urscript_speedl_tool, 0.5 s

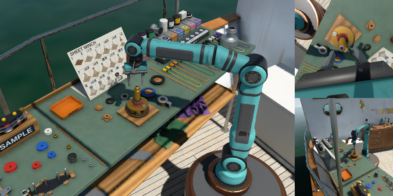R -62 967 1278, 0 100 0, -99 0 -14, 58. Base. Camera 1168, 0 64 77, 100 0 0

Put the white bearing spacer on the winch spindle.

speedl(in_tool([-0.183, 0.084, 0.026, 0.00, 0.00, 0.00]), a=5)
rq_move(121)
set_base([0.000, 0.000, 0.000])
